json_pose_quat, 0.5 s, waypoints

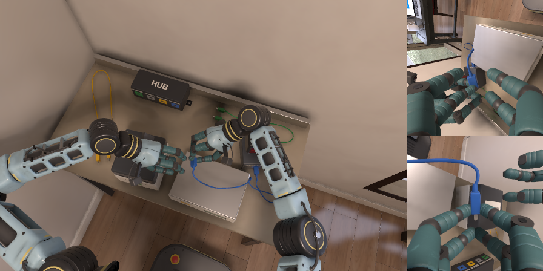R 464 134 242, -48 57 -67, -19 68 71, 5, tips 18 -10 130, 19 11 131, -19 5 130, -19 -5 130. L 400 164 282, 18 -68 -71, -18 68 -71, 30, tips 19 23 131, 19 -23 131, -19 -22 131, -19 22 131. Base. Camera 217 2 1084, 34 15 -93, 40 -92 0
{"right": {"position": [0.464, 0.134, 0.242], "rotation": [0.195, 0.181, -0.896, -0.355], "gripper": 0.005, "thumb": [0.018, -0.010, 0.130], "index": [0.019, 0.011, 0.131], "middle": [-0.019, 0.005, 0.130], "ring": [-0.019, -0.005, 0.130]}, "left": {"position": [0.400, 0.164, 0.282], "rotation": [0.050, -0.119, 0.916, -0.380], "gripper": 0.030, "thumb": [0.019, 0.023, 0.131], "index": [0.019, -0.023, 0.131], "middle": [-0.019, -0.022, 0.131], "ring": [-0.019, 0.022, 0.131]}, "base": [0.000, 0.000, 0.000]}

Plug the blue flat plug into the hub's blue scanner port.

{"right": {"position": [0.463, 0.133, 0.242], "gripper": 0.000, "thumb": [0.018, 0.011, 0.119], "index": [0.019, -0.023, 0.107], "middle": [-0.019, -0.024, 0.109], "ring": [-0.019, 0.025, 0.108]}, "left": {"position": [0.400, 0.162, 0.282], "rotation": [0.051, -0.119, 0.916, -0.379], "thumb": [0.018, 0.023, 0.131], "middle": [-0.019, -0.023, 0.131], "ring": [-0.019, 0.023, 0.131]}}
